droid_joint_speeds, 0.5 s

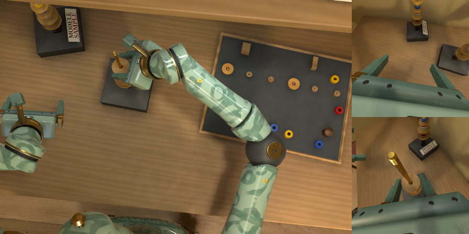R joints 111 19 -73 80 -99 76 -40, 628 52 201, 14 69 -71, 98 -20 0, 47. L joints 149 54 -103 138 117 -117 118, 504 248 218, 64 24 -73, 8 -97 -24, 110. Torso joints 147. Base. Camera 323 -120 1154, 19 2 -98, 10 -100 0

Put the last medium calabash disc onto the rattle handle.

[0.00, 0.00, 0.00, 0.00, 0.00, 0.00, 0.00, 0.44, 0.00, 0.00, 0.00, 0.00, 0.00, 0.00, 0.00, 0.00, 0.000, 0.000, 0.000, 0.000]
